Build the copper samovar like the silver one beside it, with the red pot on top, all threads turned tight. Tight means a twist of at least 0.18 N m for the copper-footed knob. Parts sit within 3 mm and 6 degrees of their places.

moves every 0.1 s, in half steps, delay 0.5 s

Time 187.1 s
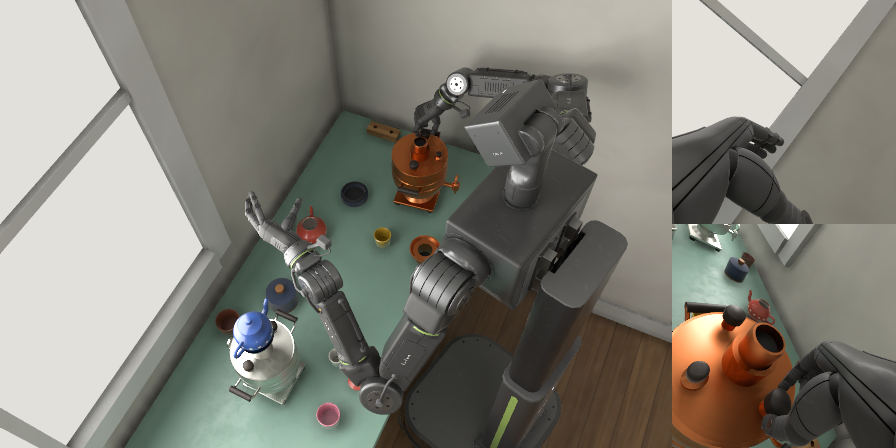C557 R535879568498600499402498483018t511518604i514559605m505537556r492534550l482533545e619816538 L446778445499499600596529501081t513510603i518411604m503410605r489410602l476412586e496847367

Rt512516498i491484495m500500501
Rt513510499i493489496r500500501
Rt514510498m500500501
Ri494489495l500500501
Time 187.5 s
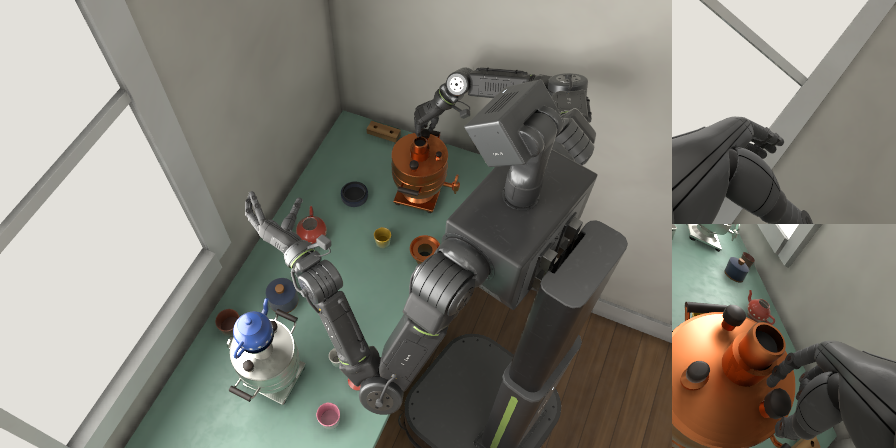C557 R535879568498600499402498483007t498525604i527552605m505537557r492533552l482534546e619816538 L446778445499499600596529501081t513510603i518411604m503410605r489410602l476412586e496847367

Rt513512497
Rt513513496i494488494
Rt513515495
Ri495486494
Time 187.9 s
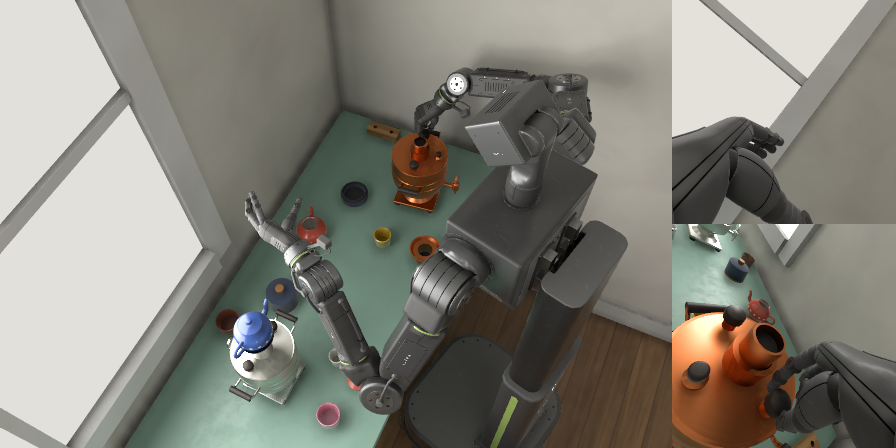C557 R535879568498600499402498483006t501525605i523550606m505537558r492533553l482533547e619816538 L446778445499499600596529501081t513510603i518411604m503410605r489410602l476412586e496847367

hold
Rt509517495i498485495
Rt503499499i497502500
Rt502496499i498505500
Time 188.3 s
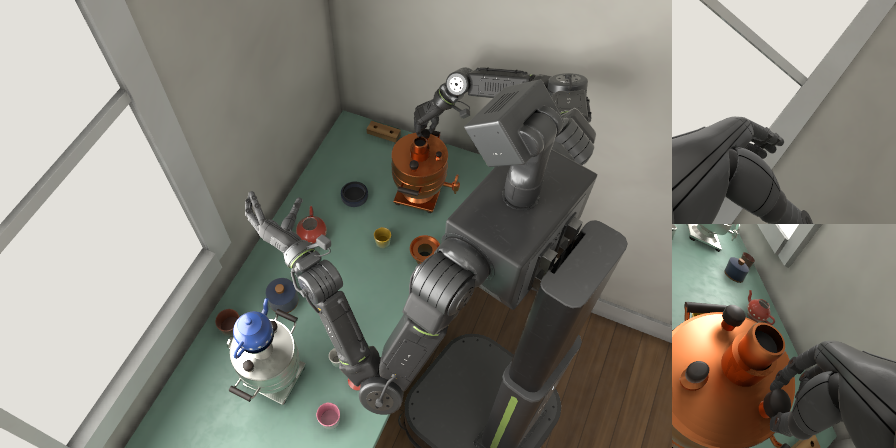C557 R535879568498600499402498483010t507522605i519553605m505537558r492533553l482533548e619816538 L446778445499499600596529501081t513510603i518411604m503410605r489410602l476412586e496847367

Ri499505500
Rt496497500i504503500m500500501
Rt489501500i509499500
Rt485505500i513495500
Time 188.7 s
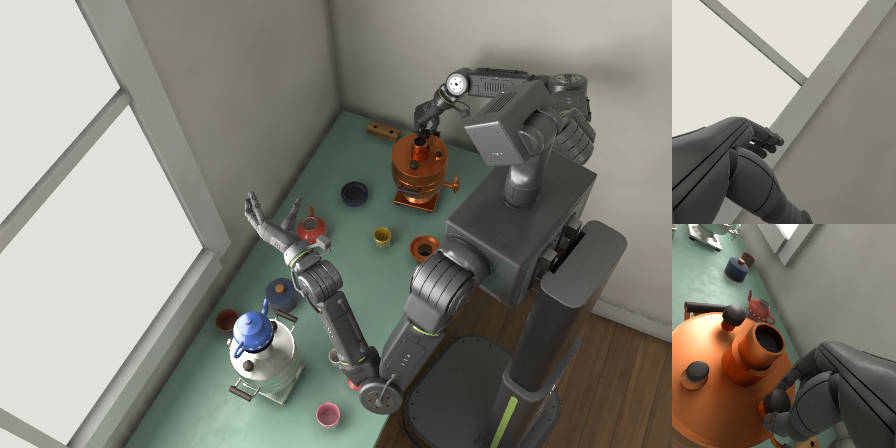C557 R535879568498600499402498483012t512521605i514555606m505537558r492533553l482533548e619816538 L446778445499499600596529501081t513510603i518411604m503410605r489410602l476412586e496847367

Rt487507500i512493500
Rt495509500i505492499
Rt505512499i497488497
Rt512516498i492484495
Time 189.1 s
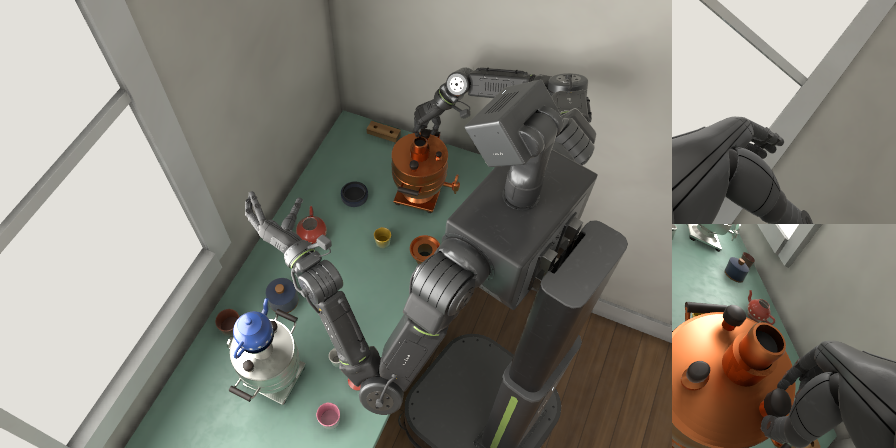C557 R535879568498600499402498483018t509517604i517559606m505537559r492533553l482533548e619816538 L446778445499499600596529501081t513510603i518411604m503410605r489410602l476412586e496847367

Rt514510499i492488496
hold
Rt514510498
R499500498i494489495
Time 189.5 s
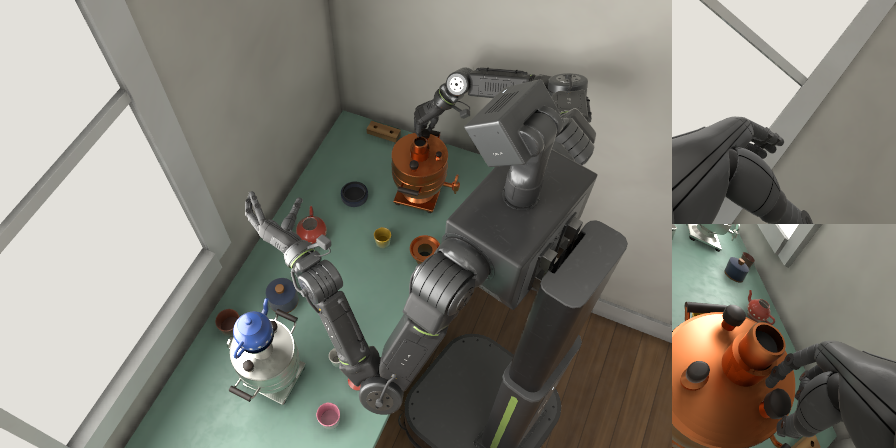C557 R535879568498600499402498483005t498526604i526550605m505537559r492533553l482533548e619816538 L446778445499499600596529501081t513510603i518411604m503410605r489410602l476412586e496847367

Rt513513496i494488494
Rt513514495
Rt512516495i495487494
Rt511517495
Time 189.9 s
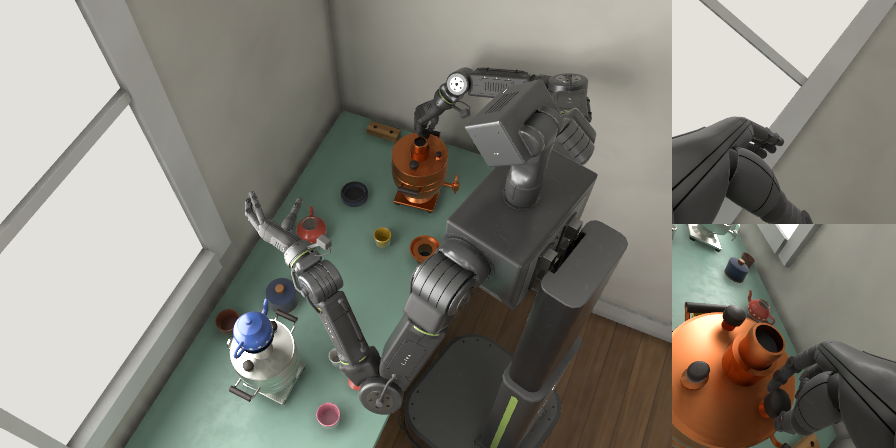C557 R535879568498600499402498483006t502525605i523550605m505537559r492533553l482533548e619815538 L446778445499499600596529501081t513510603i518411604m503410605r489410602l476412586e496847367

Ri497485495
Rt503500499i496501500
Rt502498499i498504500
Rt500496499i499505500
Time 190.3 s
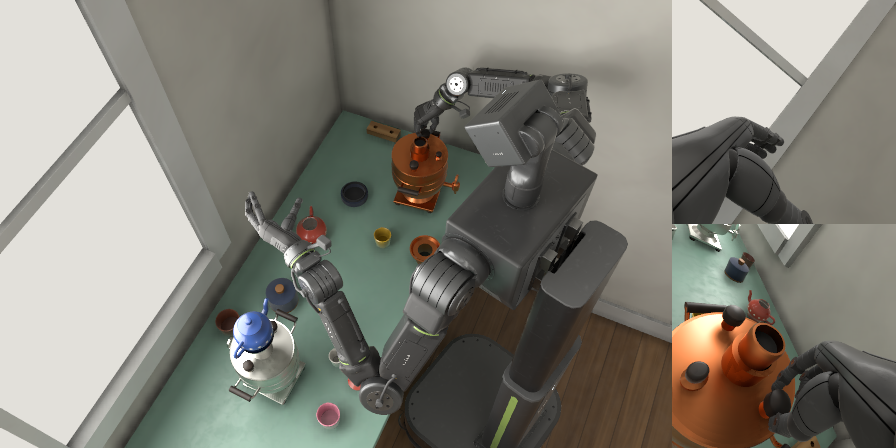C557 R535879568498600499402498483011t508522604i518553605m505537559r492533553l482533548e619816538 L446778445499499600596529501081t513510603i518411604m503410605r489410602l476412586e496847367

Rt498497500i502504500
Rt492499500i507501500
Rt487503500i512497500
Rt486507500i513493500
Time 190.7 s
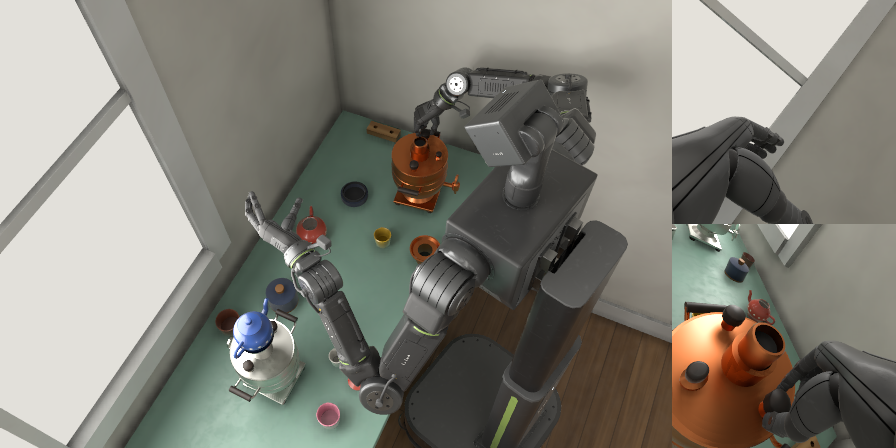C557 R535879568498600499402498483014t512520604i513556605m505537559r492533553l482533548e619816538 L446778445499499600596529501081t513510603i518411604m503410605r489410602l476412586e496847367

Rt492508500i508492500
Rt501511500i500490499
Rt510515499i494486496
Rt512516497i491485494
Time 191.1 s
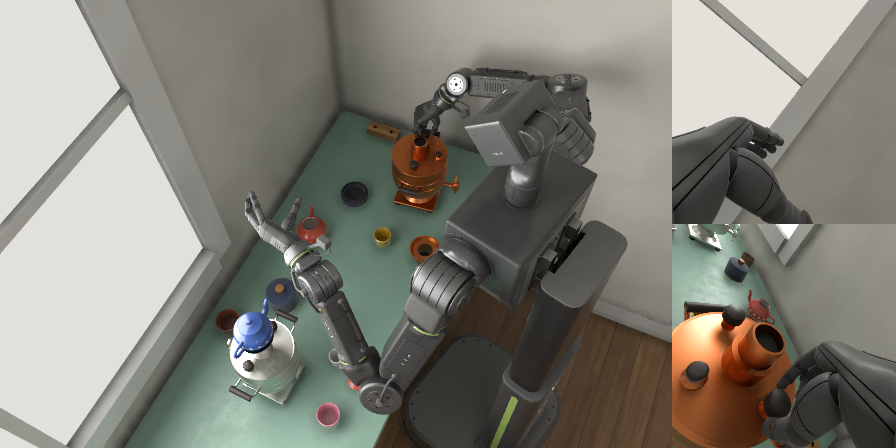C557 R535879568498600499402498483018t505518604i519559605m505537559r492533553l482533548e619816538 L446778445499499600596529501081t513510603i518411604m503410605r489410602l476412586e496847367

Rt514510499i494489496
Ri494489495
Rt514511498i494489495
Rt513512497
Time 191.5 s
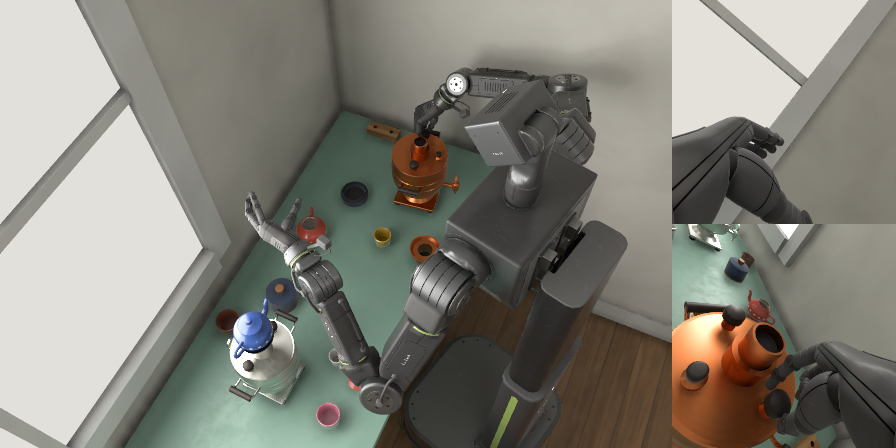C557 R535879568498600499402498483004t499526604i526549605m505537559r492533553l482533548e619816538 L446778445499499600596529501081t513510603i518411604m503410605r489410602l476412586e496847367

Rt514513496i494488495
Rt514515495i495487494
Ri495486494
hold
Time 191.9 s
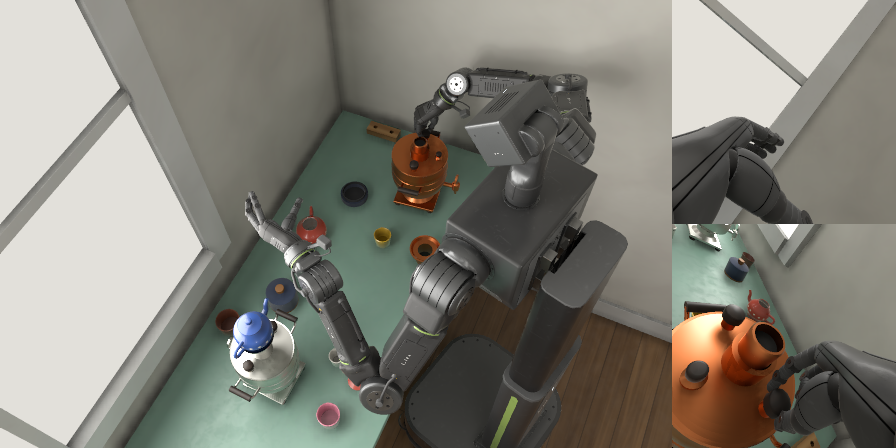C557 R535879568498600499402498483006t502525605i523550605m505537559r492533553l482533548e619816538 L446778445499499600596529501081t513510603i518411604m503410605r489410602l476412586e496847367

Rt510517494
Rt503499499i497502500
Rt502496499i498505500
Rt500496500i500505500
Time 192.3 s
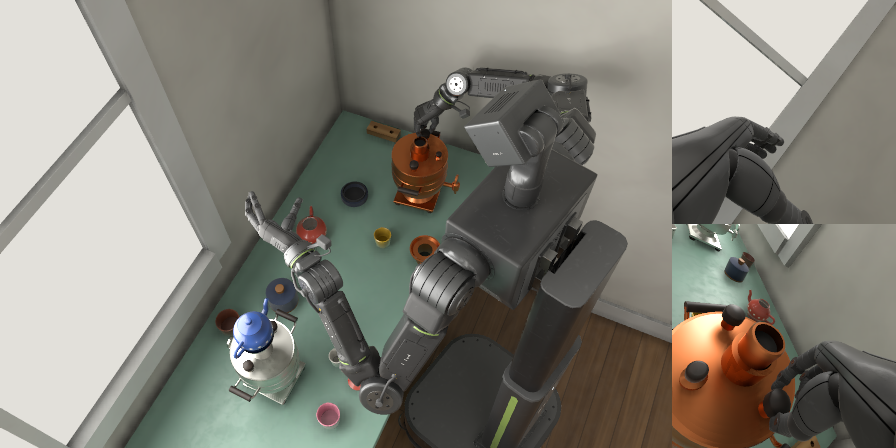C557 R535879568498600499402498483011t507522605i517554605m505537559r492533553l482533548e619816538 L446778445499499600596529501081t513510603i518411604m503410605r489410602l476412586e496847367

Rt495498500i505503500
Rt489502500i511499500
Rt486506500i514495500
Rt489508500i511493500
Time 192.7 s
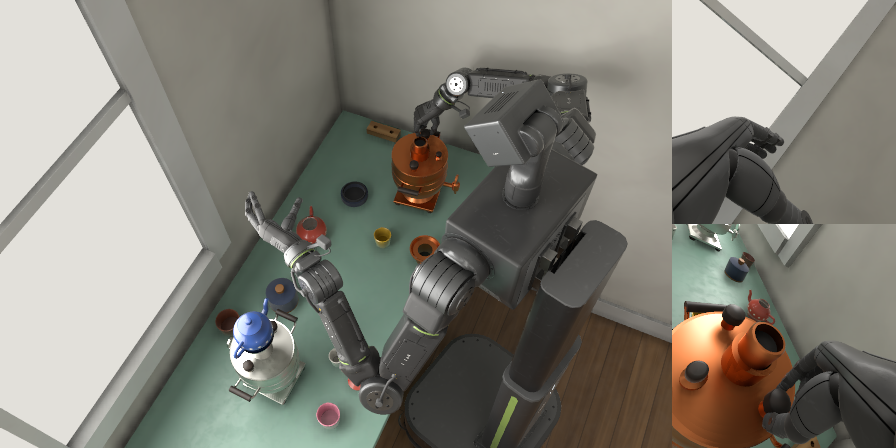C557 R535879568498600499402498483015t512519604i513556605m505537559r492533553l482533548e619816538 L446778445499499600596529501081t513510603i518411604m503410605r489410602l476412586e496847367

Rt497509500i503491499
Rt506513499i495487497
Rt512515498i491484495
Rt514511499i493489496
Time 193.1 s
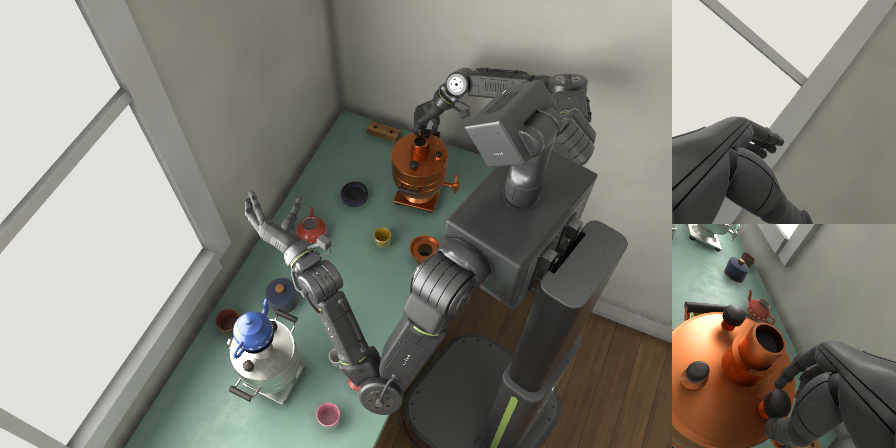C557 R535879568498600499402498483016t503519604i523558606m505537559r492533553l482533548e619816538 L446778445499499600596529501081t513510603i518411604m503410605r489410602l476412586e496847367

hold
Rt514510498i494489495
R501500497t513512497i493489495
Rt513513496
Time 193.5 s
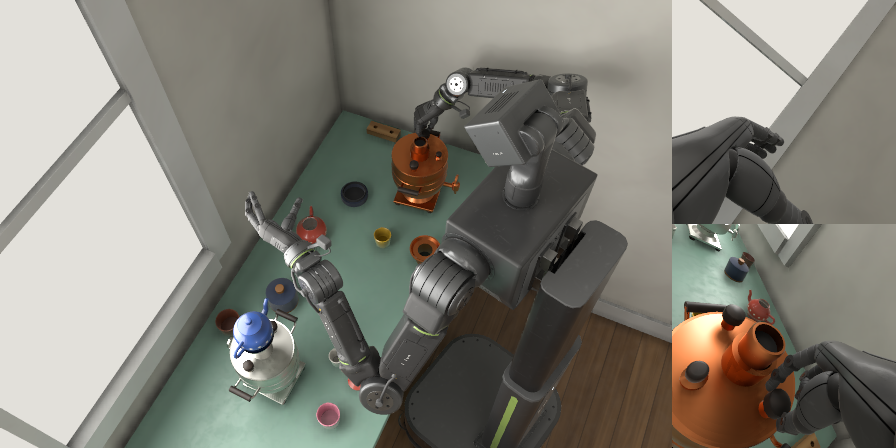C557 R535879568498600499402498483004t499527604i525549605m505537559r492533553l482533548e619816538 L446778445499499600596529501081t513510603i518411604m503410605r489410602l476412586e496847367

Rt514514495i494488494
Ri495487494
Rt512516495
hold
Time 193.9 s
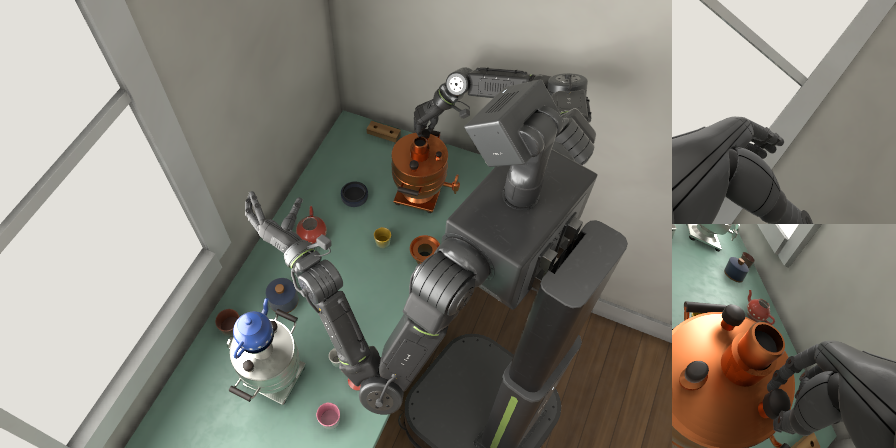C557 R535879568498600499402498483007t502524605i523550605m505537559r492533553l482533548e619816538 L446778445499499600596529501081t513510603i518411604m503410605r489410602l476412586e496847367

Rt503500499i497501500
Rt502497499i499504500
Rt501496499i499505500
Rt497497500i503503500
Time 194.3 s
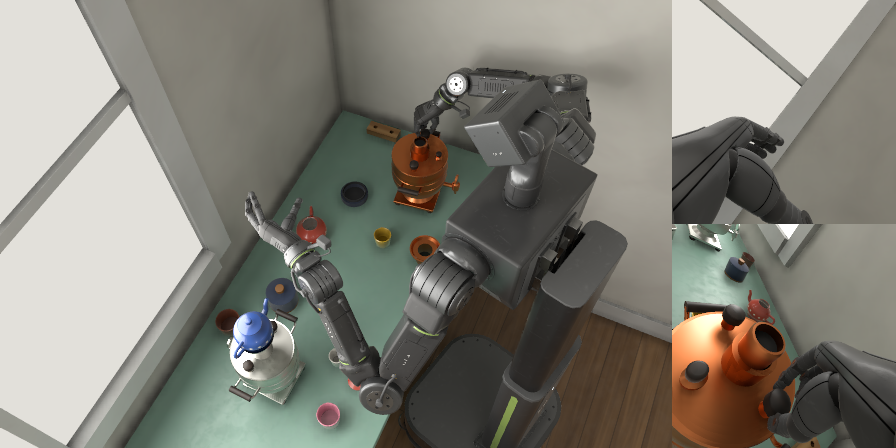C557 R535879568498600499402498483012t509521605i515554605m505537559r492533553l482533548e619816538 L446778445499499600596529501081t513510603i518411604m503410605r489410602l476412586e496847367

Rt491500500i508500500
Rt486504500i513496500
Rt487507500i513493500
Rt494508500i507492499
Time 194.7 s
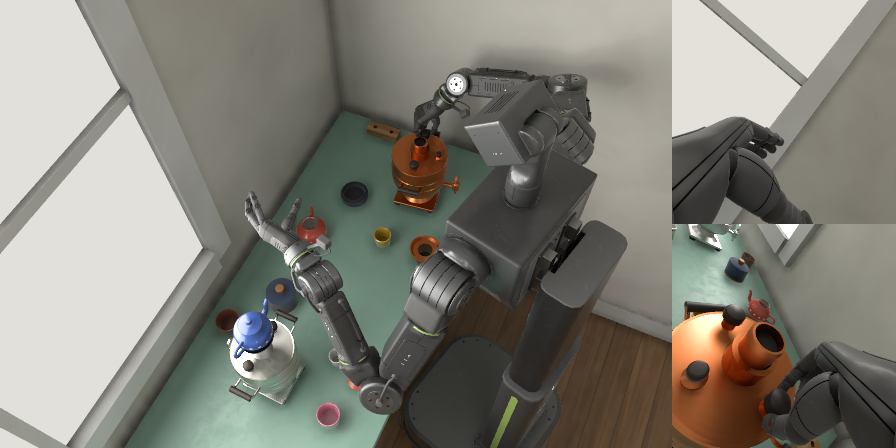C557 R535879568498600499402498483016t513519604i513558605m505537559r492533553l482533548e619816538 L446778445499499600596529501081t513510603i518411604m503410605r489410602l476412586e496847367

Rt503512500i498489498
Rt510515499i492485496
Rt512515498i492485495
Rt513510499i493489496
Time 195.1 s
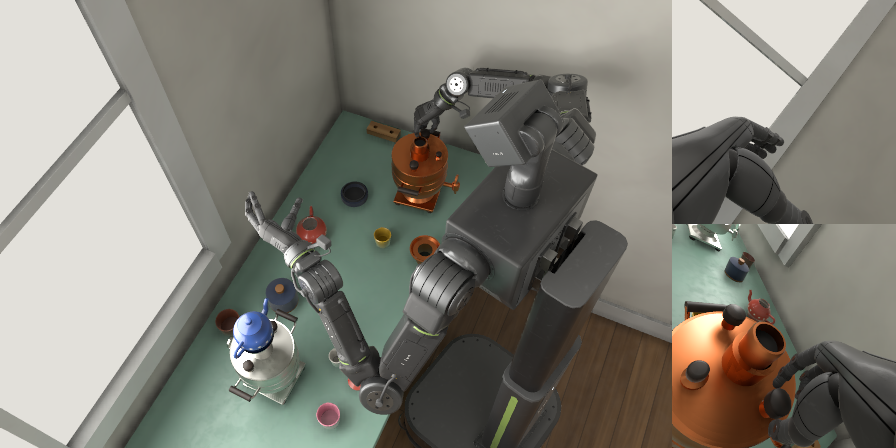C557 R535879568498600499402498483014t500520604i525556605m505537559r492533553l482533548e619816538 L446778445499499600596529501081t513510603i518411604m503410605r489410602l476412586e496847367

Rt513510498
Rt514510497
Rt514512497i494489495
Rt514514496i494488494
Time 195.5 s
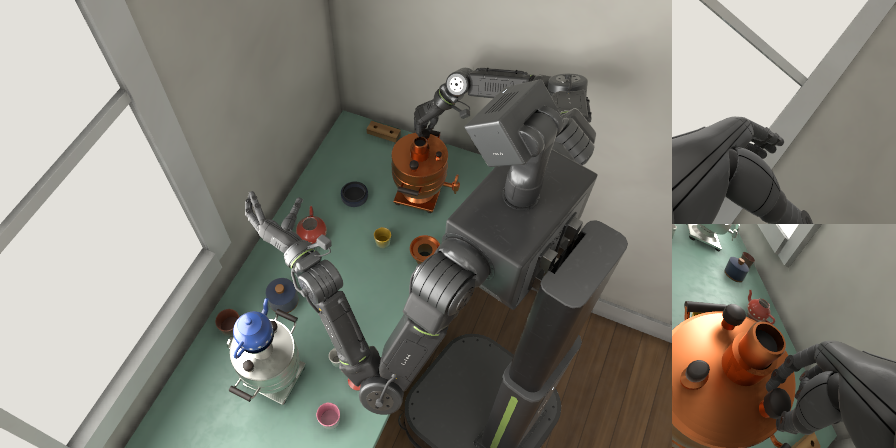C557 R535879568498600499402498483003t500527604i525548605m505537559r492533553l482533548e619816538 L446778445499499600596529501081t513510603i518411604m503410605r489410602l476412586e496847367

Rt513515495i493488494
Rt512516495
Rt511517495
Ri500485495
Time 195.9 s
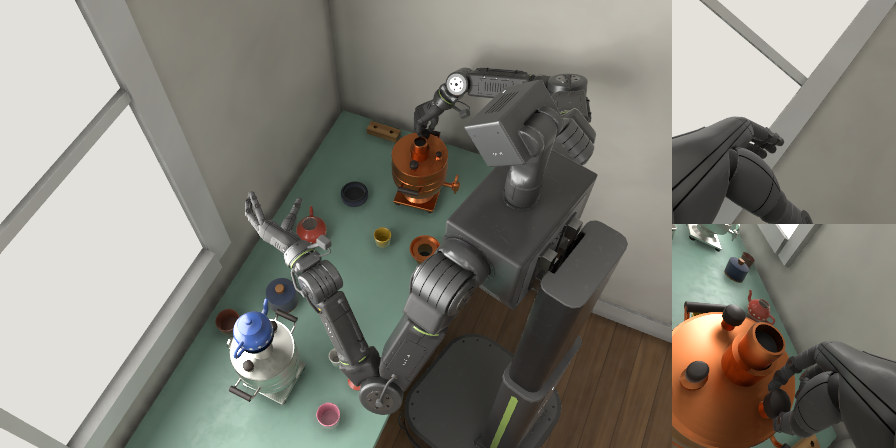C557 R535879568498600499402498483007t503524604i523550605m505537559r492533553l482533548e619816538 L446778445499499600596529501081t513510603i518411604m503410605r489410602l476412586e496847367

Rt502498499i498503500
Rt501495499i499505500
Rt499496499i500505500
Rt494498500i506502500
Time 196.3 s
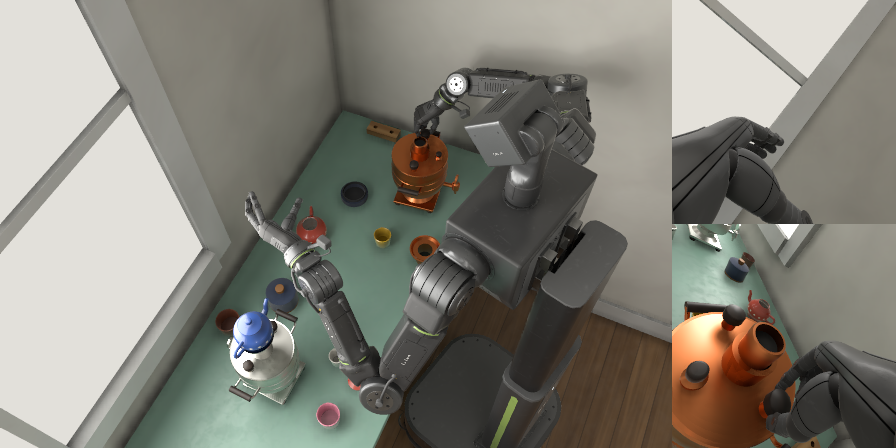C557 R535879568498600499402498483012t511521605i514554605m505537559r492533553l482533548e619816538 L446778445499499600596529501081t513510603i518411604m503410605r489410602l476412586e496847367

Rt488502500i511498500
Rt486506500i514494500
Rt490508500i510492500
Rt499510500i502490499
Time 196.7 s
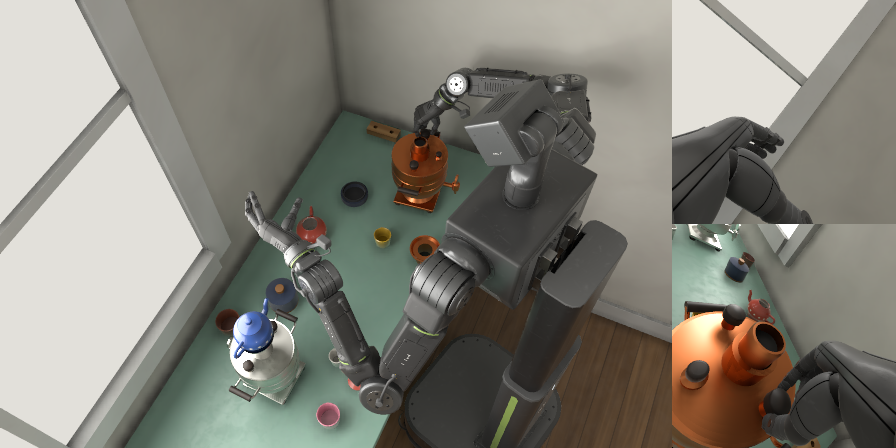C557 R535879568498600499402498483017t512518604i513559605m505537559r492533553l482533548e619816538 L446778445499499600596529501081t513510603i518411604m503410605r489410602l476412586e496847367

Rt508514499i494486497
Rt512516498i491484495
Rt514510499i493489496
hold
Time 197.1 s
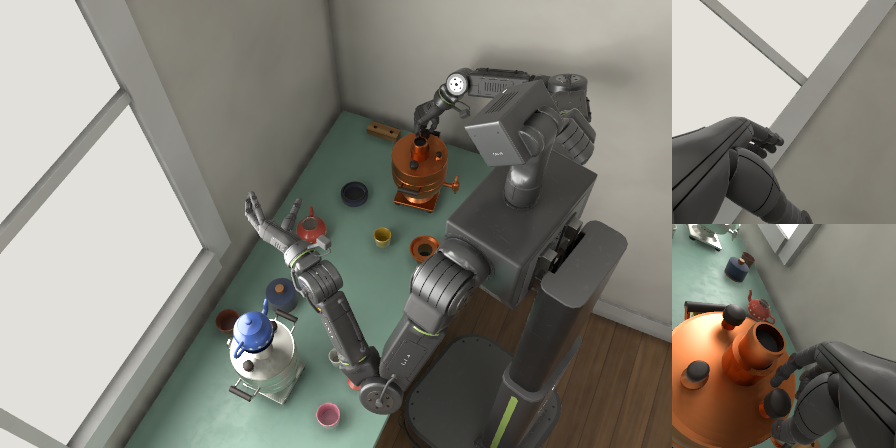C557 R535879568498600499402498483012t498522604i527555605m505537559r492533553l482533548e619816538 L446778445499499600596529501081t513510603i518411604m503410605r489410602l476412586e496847367

Rt514510498i493489495
Rt513512497
Rt513513496i493488494
Rt513514495
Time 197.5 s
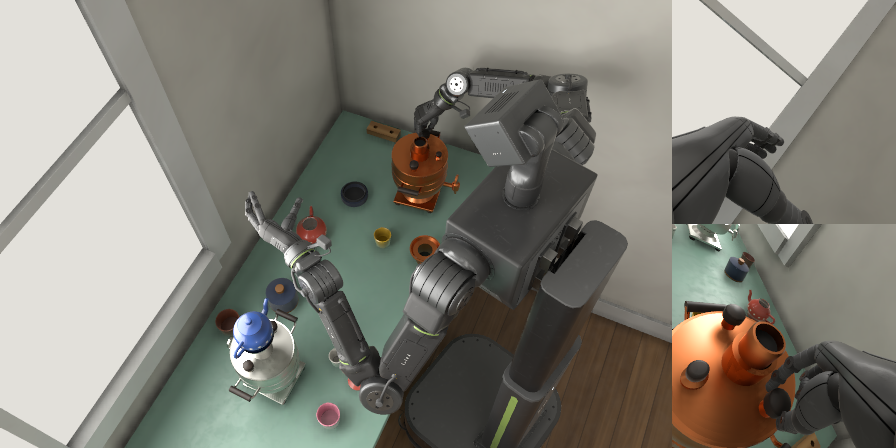C557 R535879568498600499402498483004t500527604i525548605m505537559r492533553l482533548e619816538 L446778445499499600596529501081t513510603i518411604m503410605r489410602l476412586e496847367

Rt513515495i494487494
hold
Rt510517495
Rt503499500i498502500
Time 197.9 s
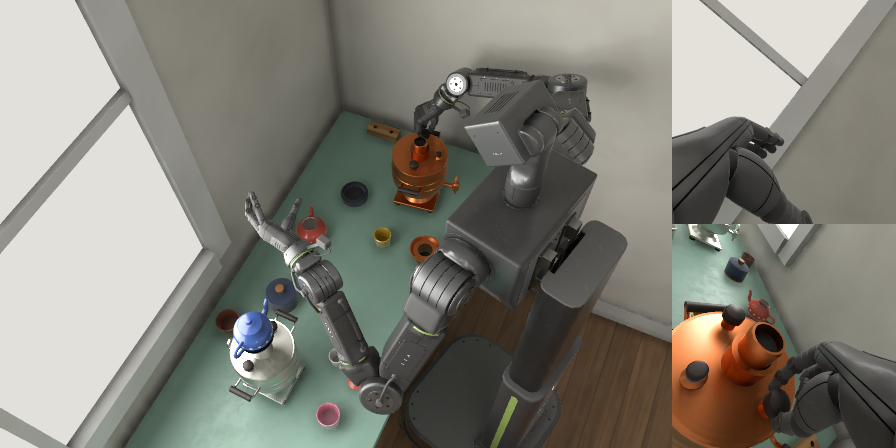C557 R535879568498600499402498483008t504523605i521551606m505537559r492533553l482533548e619816538 L446778445499499600596529501081t513510603i518411604m503410605r489410602l476412586e496847367

Rt501496500i499505500
hold
Rt496497500i504503500
Rt490501500i509499500
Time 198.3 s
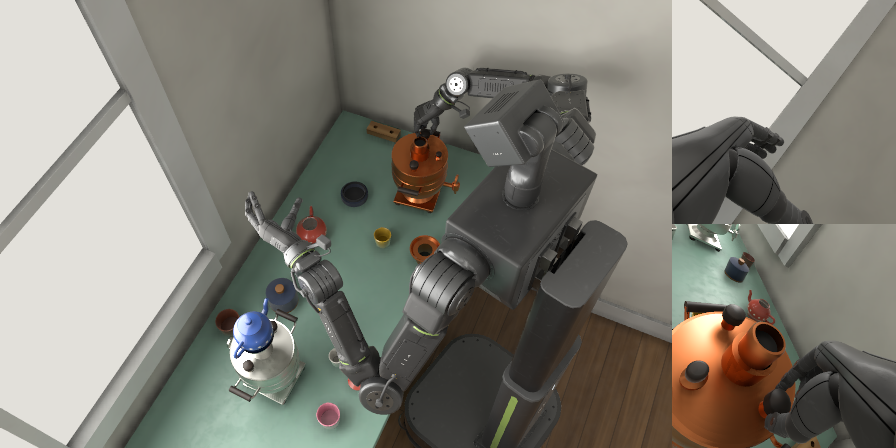C557 R535879568498600499402498483012t511521605i514554605m505537559r492533553l482533548e619816538 L446778445499499600596529501081t513510603i518411604m503410605r489410602l476412586e496847367

Rt486505500i513495500
Rt487507500i512493500
Rt495509499i505492499
Rt505513499i497488498
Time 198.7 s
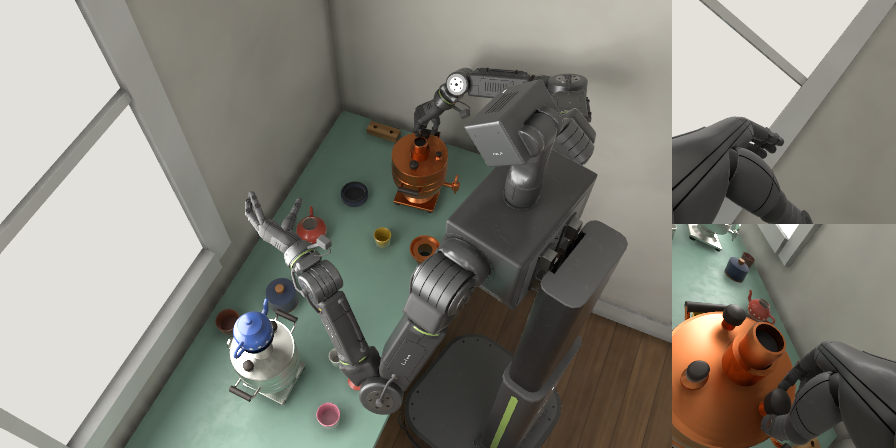C557 R535879568498600499402498483018t512518605i513559605m505537559r492533553l482533548e619816538 L446778445499499600596529501081t513510603i518411604m503410605r489410602l476412586e496847367

Rt512516497i492485495
Rt515510499i493488496
hold
Rt513510498i493489495
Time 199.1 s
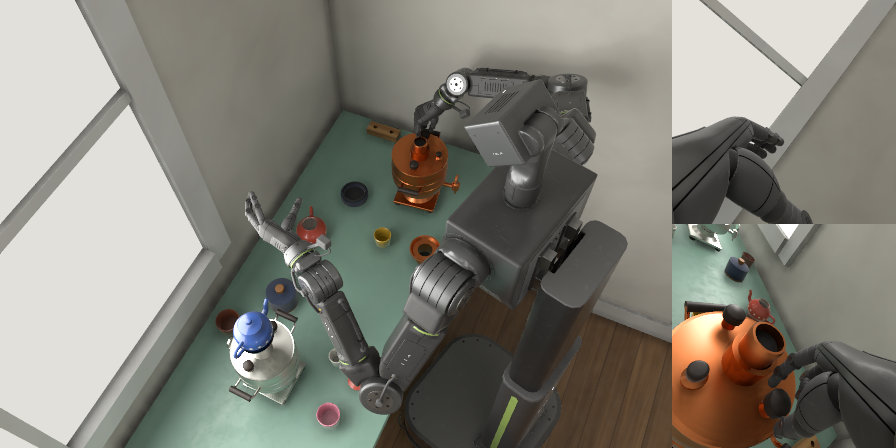C557 R535879568498600499402498483009t497523605i528553605m505537559r492533553l482533548e619816538 L446778445499499600596529501081t513510603i518411604m503410605r489410602l476412586e496847367

Rt513511497
Rt513512496i493488494
Rt514514495
Ri494487494
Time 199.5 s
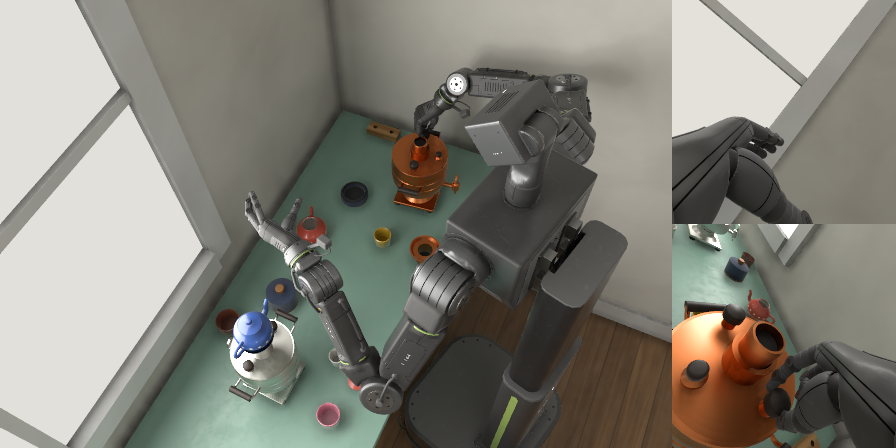C557 R535879568498600499402498483005t501526604i525549605m505537559r492533553l482533548e619816538 L446778445499499600596529501081t513510603i518411604m503410605r489410602l476412586e496847367

Rt512516495
Rt511517495i497485495
Rt504500500i497501500
Rt502497500i498503500
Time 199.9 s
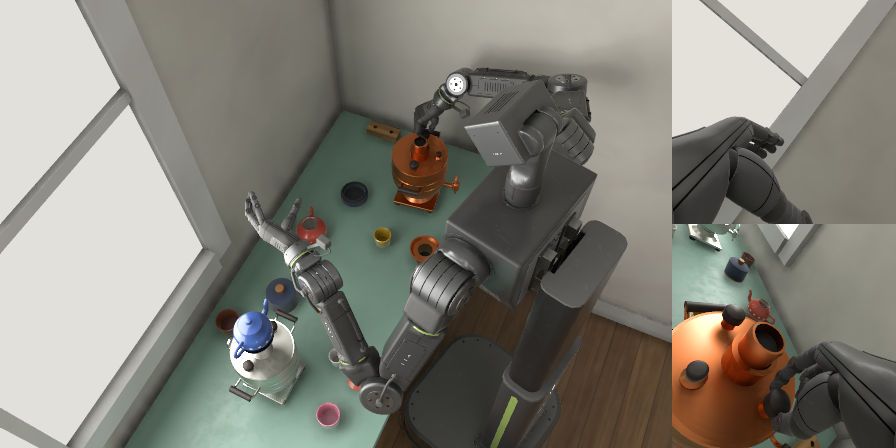C557 R535879568498600499402498483009t505523604i520552605m505537559r492533553l482533548e619816538 L446778445499499600596529501081t513510603i518411604m503410605r489410602l476412586e496847367

Rt501496500i499505500
Rt498497500i502503500
Rt493499500i508501500
Rt487503500i512497500
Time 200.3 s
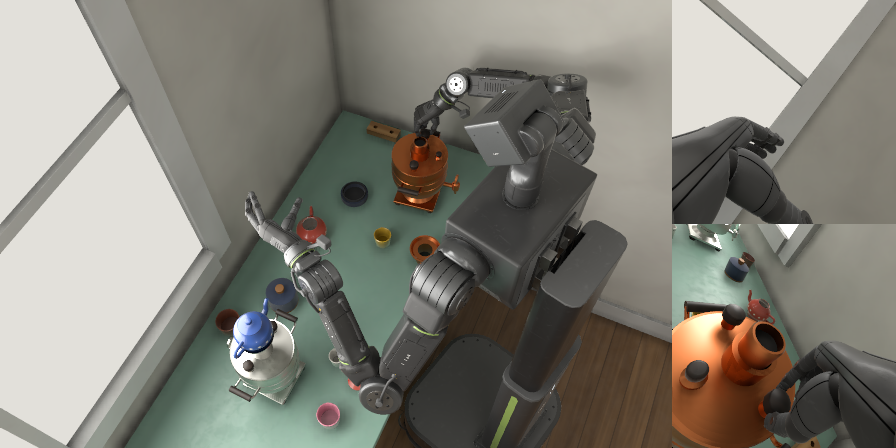C557 R535879568498600499402498483012t512521605i513555605m505537559r492533553l482533548e619816538 L446778445499499600596529501081t513510603i518411604m503410605r489410602l476412586e496847367

Rt486507500i513494500
Rt492508499i508492499
Rt501511499i500490498
Rt510514498i494486496
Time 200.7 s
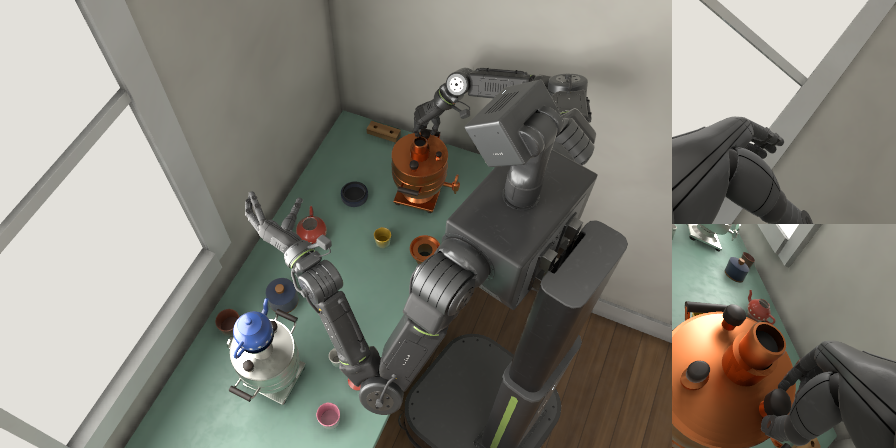C557 R535879568498600499402498483018t510517605i515559606m505537559r492533553l482533548e619816538 L446778445499499600596529501081t513510603i518411604m503410605r489410602l476412586e496847367

Rt512515498i491485495
Rt513510499i493489496
Rt514510499
Rt514511498
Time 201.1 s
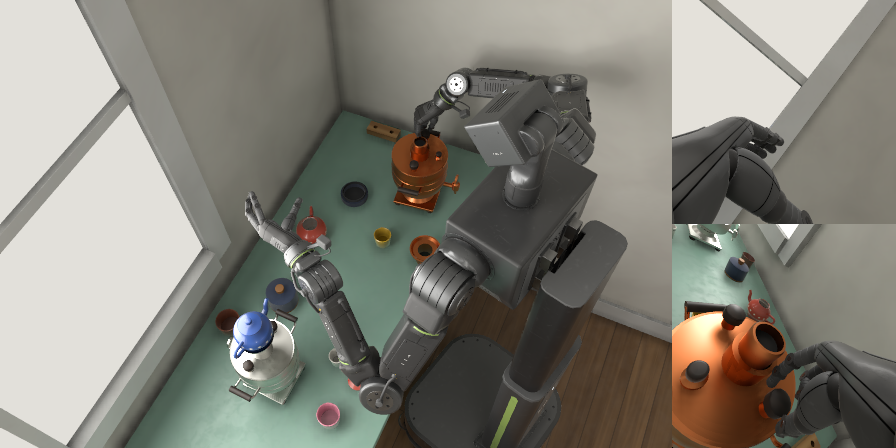C557 R535879568498600499402498483006t498525604i527551605m505537559r492533553l482533548e619816538 L446778445499499600596529501081t513510603i518411604m503410605r489410602l476412586e496847367

Rt513512497i494488495
R501500497t514513496
Rt514514495i494488494
hold
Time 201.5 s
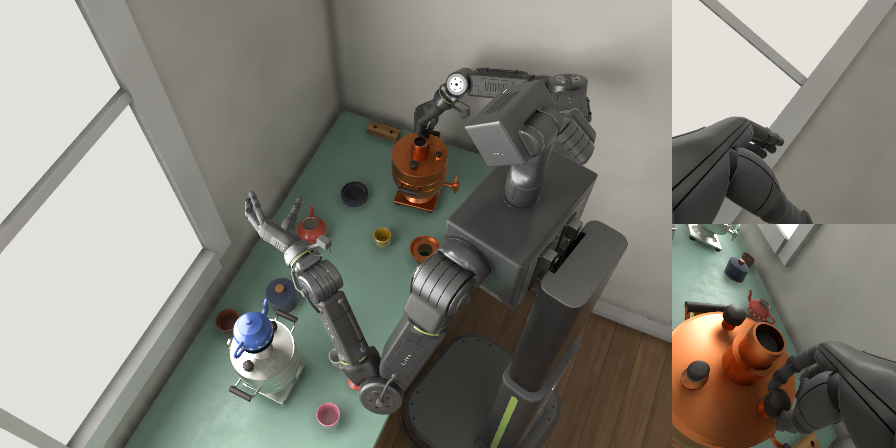C557 R535879568498600499402498483006t501525605i523550605m505537559r492533553l482533548e619816538 L446778445499499600596529501081t513510603i518411604m503410605r489410602l476412586e496847367

Rt511517494i496486494
Ri498485495
Rt503499499i496502500
Rt502496499i499505500
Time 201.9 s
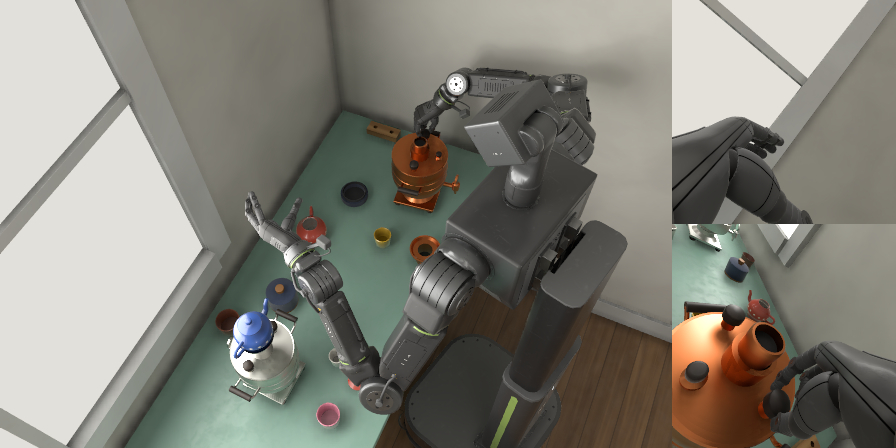C557 R535879568498600499402498483010t506522605i519553605m505537559r492533553l482533548e619816538 L446778445499499600596529501081t513510603i518411604m503410605r489410602l476412586e496847367

Rt500496500i500505500
Rt495498500i505503500
Rt489501500i511499500
Rt486506500i514494500
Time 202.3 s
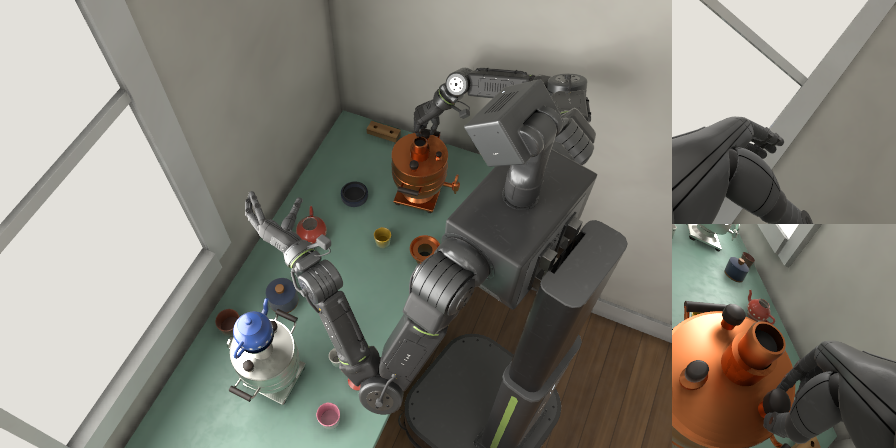C557 R535879568498600499402498483013t512521604i513555605m505537559r492533553l482533548e619816538 L446778445499499600596529501081t513510603i518411604m503410605r489410602l476412586e496847367

Rt489508500i511492500
Rt497510500i503491499
Rt506513499i495487497
Rt511515498i491485495
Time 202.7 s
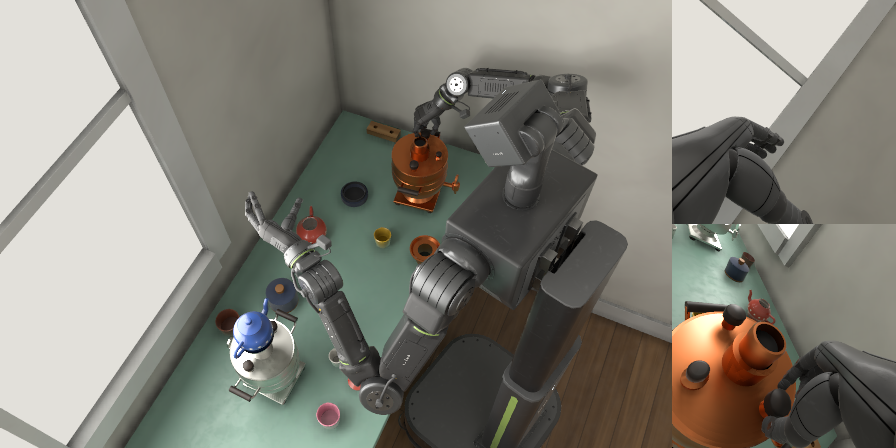C557 R535879568498600499402498483018t508518604i517559605m505537559r492533553l482533548e619816538 L446778445499499600596529501081t513510603i518411604m503410605r489410602l476412586e496847367

Rt514510499i493489496
hold
Rt514510498
Ri494489495
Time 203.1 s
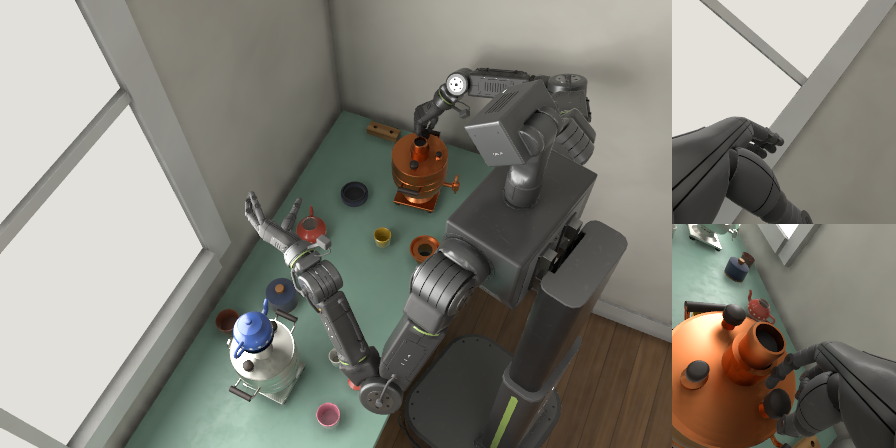C557 R535879568498600499402498483004t499526604i526549605m505537559r492533553l482533548e619816538 L446778445499499600596529501081t513510603i518411604m503410605r489410602l476412586e496847367

Rt513513496i493488494
Rt513514495
Rt513515495i495487494
Rt512516495i497486495
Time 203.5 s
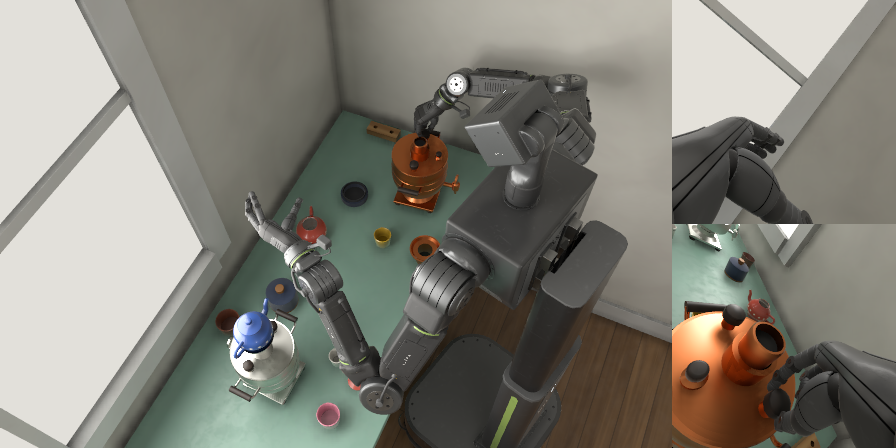C557 R535879568498600499402498483006t502525605i524550605m505537559r492533553l482533548e619816538 L446778445499499600596529501081t513510603i518411604m503410605r489410602l476412586e496847367

Ri498485495
Rt504500500i496502500
Rt502497500i497504500
Rt501496500i498505500
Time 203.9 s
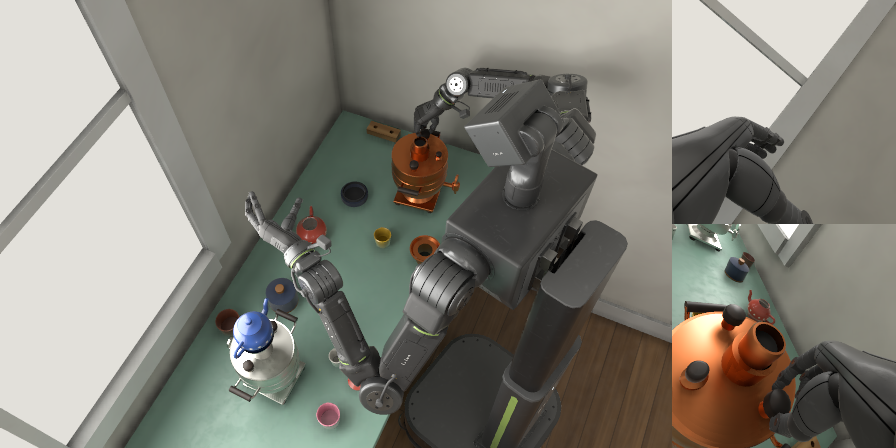C557 R535879568498600499402498483011t507522604i518553605m505537559r492533553l482533548e619816538 L446778445499499600596529501081t513510603i518411604m503410605r489410602l476412586e496847367

Rt498497500i503503500
Rt492500500i509500500
Rt487504500i513496500
Rt487507500i513493500
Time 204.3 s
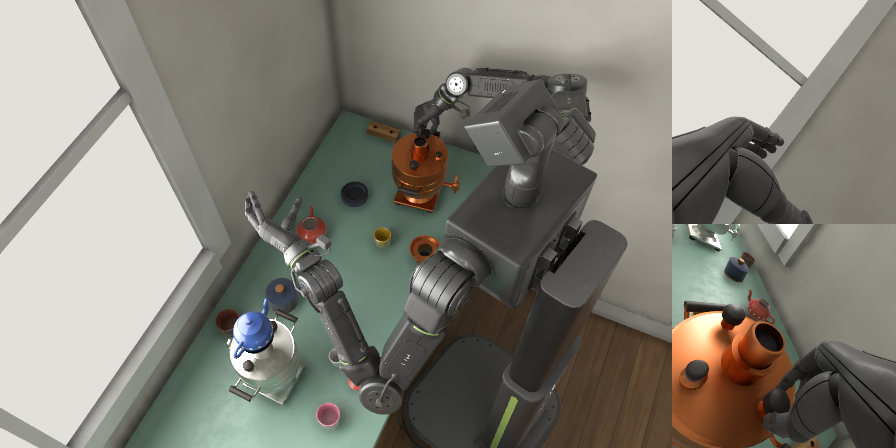C557 R535879568498600499402498483014t512520605i513556605m505537559r492533553l482533548e619816538 L446778445499499600596529501081t513510603i518411604m503410605r489410602l476412586e496847367

Rt493508499i506492499
Rt503512499i498489498
Rt510515498i492485496
Rt512515498i492485495
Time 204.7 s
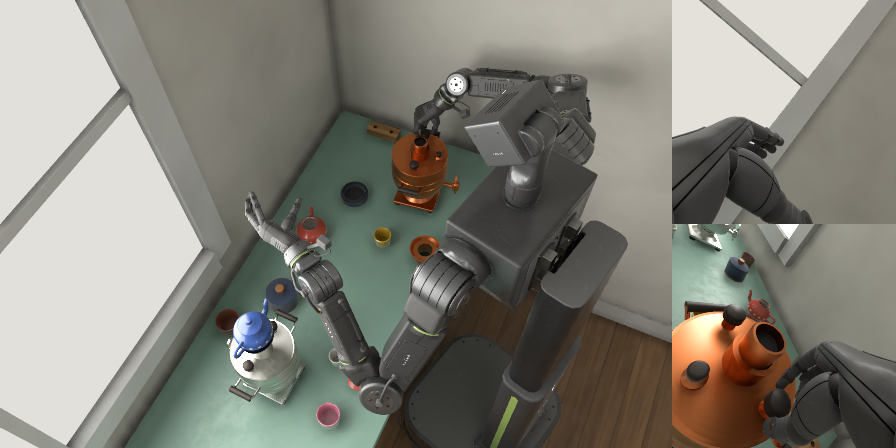C557 R535879568498600499402498483017t505518605i521558606m505537559r492533553l482533548e619816538 L446778445499499600596529501081t513510603i518411604m503410605r489410602l476412586e496847367

Rt513510499i493489496
Rt513510498
Rt514511498i493489495
Rt514513496i494489494
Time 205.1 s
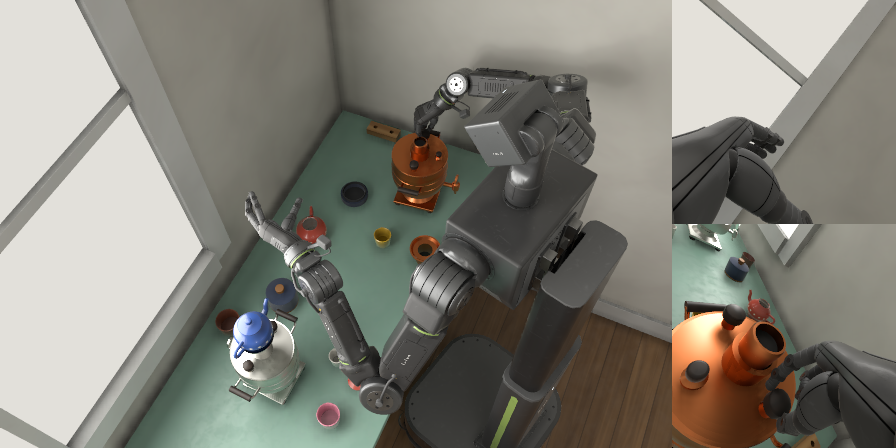C557 R535879568498600499402498483004t499526604i525549605m505537559r492533553l482533548e619816538 L446778445499499600596529501081t513510603i518411604m503410605r489410602l476412586e496847367

Ri494488494
Rt513515495
Rt512516495i495486495
hold
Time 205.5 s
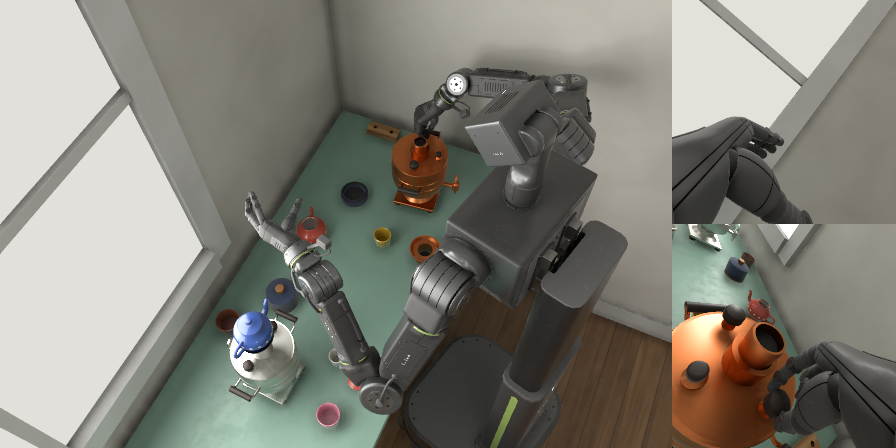C557 R535879568498600499402498483007t502524605i523550606m505537559r492533553l482533548e619816538 L446778445499499600596529501081t513510603i518411604m503410605r489410602l476412586e496847367

hold
Rt502498500i498503500
Rt501496499i500505499
Rt499496499i501505499
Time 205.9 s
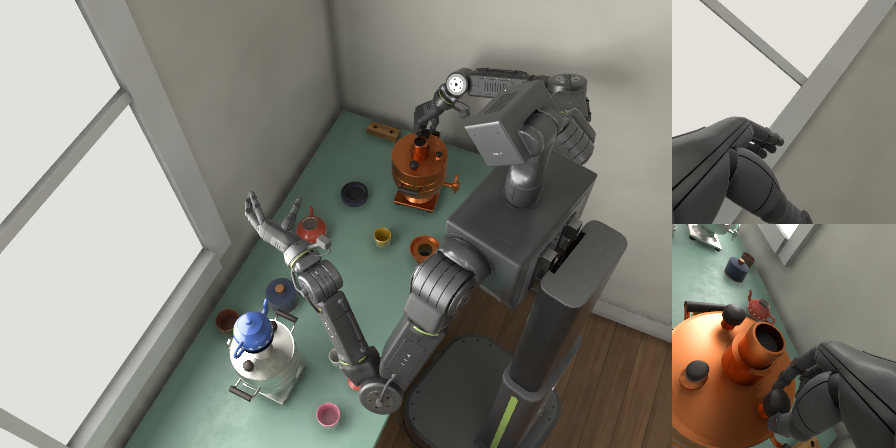C557 R535879568498600499402498483011t508522605i517554605m505537559r492533553l482533548e619816538 L446778445499499600596529501081t513510603i518411604m503410605r489410602l476412586e496847367

Rt494498500i506502500
Rt488502500i511498501
Rt486506500i514494500
Rt490508500i510493500
